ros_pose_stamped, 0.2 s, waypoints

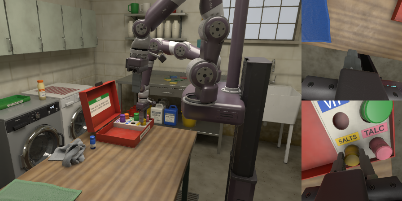R 463 -246 77, 1 0 -100, -14 -99 0, 33. L 297 263 418, 10 1 -100, 0 -100 -1, 0. Base. Camera -22 1025 623, 31 -91 -29, -95 -32 1
right_pose: {position: {x: 0.4628, y: -0.2465, z: 0.0765}, orientation: {x: -0.998, y: 0.068, z: -0.003, w: 0.001}}
right_gripper: {position: 0.0330}
left_pose: {position: {x: 0.2970, y: 0.2627, z: 0.4177}, orientation: {x: -0.999, y: -0.001, z: -0.050, w: 0.004}}
left_gripper: {position: 0.0000}
base: {forward: 0.0000, left: 0.0000, turn_left: 0.000}

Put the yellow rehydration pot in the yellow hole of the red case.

right_pose: {position: {x: 0.4628, y: -0.2468, z: 0.0766}, orientation: {x: -0.998, y: 0.068, z: -0.003, w: 0.000}}
right_gripper: {position: 0.0430}
left_pose: {position: {x: 0.2971, y: 0.2628, z: 0.4176}, orientation: {x: -0.999, y: -0.001, z: -0.049, w: 0.004}}
left_gripper: {position: 0.0004}
base: {forward: -0.0001, left: 0.0000, turn_left: 0.000}
